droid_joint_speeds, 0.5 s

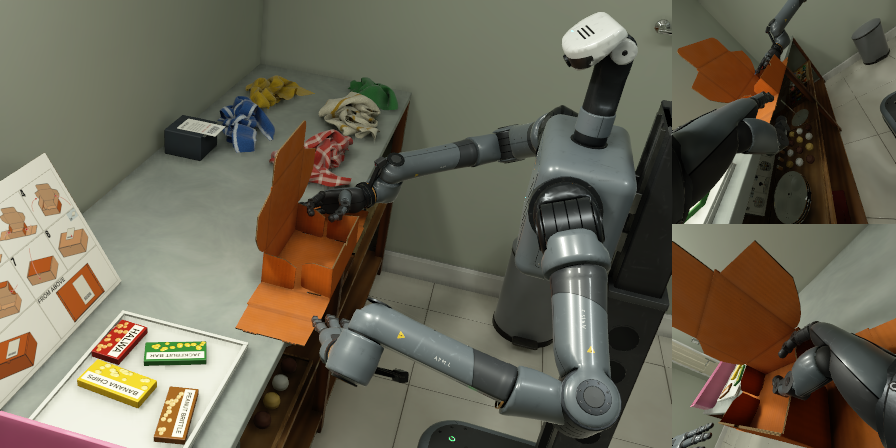R joints 22 58 -40 110 128 -12 23, 554 -58 873, -4 100 -8, 99 3 -14, 68, tips 17 31 122, 26 78 124, 6 153 101, -22 144 96. L joints -24 52 22 118 103 -75 -69, 394 367 811, 17 -20 -96, -35 90 -25, 54, tips 35 -77 99, 33 -143 96, 6 -153 101, -22 -144 97. Torso joints 586. Base. Camera 193 1368 1723, 20 -84 -51, -95 -29 11

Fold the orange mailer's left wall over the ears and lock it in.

[0.00, 0.00, 0.00, 0.00, 0.00, 0.00, 0.00, 0.29, 0.000, 0.000, 0.000, 0.000, 0.000, 0.000, 0.000, 0.000, 0.000, 0.000, 0.000, 0.000, 0.06, -0.41, -0.16, -0.41, -0.05, 0.17, -0.81, 0.43, 0.000, 0.000, 0.000, 0.000, 0.000, 0.000, 0.000, 0.000, 0.000, 0.000, 0.000, 0.000, 0.000, 0.000, 0.000, 0.000]
